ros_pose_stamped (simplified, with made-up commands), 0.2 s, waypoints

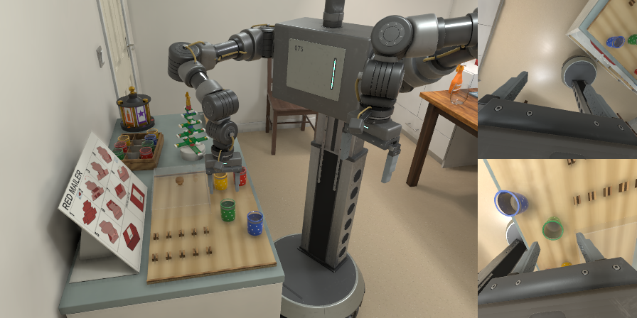R 498 -51 131, 2 2 -100, 80 -59 0, 72. L 408 351 358, 0 0 -100, -19 -98 0, 110. Base. Camera 1099 646 801, -59 -62 -52, -72 70 -1
right_pose: {position: {x: 0.4977, y: -0.0510, z: 0.1308}, orientation: {x: -0.892, y: -0.451, z: -0.015, w: 0.005}}
right_gripper: {position: 0.0719}
left_pose: {position: {x: 0.4083, y: 0.3513, z: 0.3582}, orientation: {x: 0.995, y: -0.096, z: -0.001, w: 0.001}}
left_gripper: {position: 0.1100}
base: {forward: 0.0000, left: 0.0000, turn_left: 0.000}

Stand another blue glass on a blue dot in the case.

right_pose: {position: {x: 0.4823, y: 0.0478, z: 0.1208}, orientation: {x: -0.859, y: -0.512, z: -0.002, w: 0.000}}
left_pose: {position: {x: 0.4089, y: 0.3509, z: 0.3576}, orientation: {x: 0.996, y: -0.092, z: -0.002, w: 0.000}}
base: {forward: -0.0001, left: 0.0000, turn_left: -0.001}
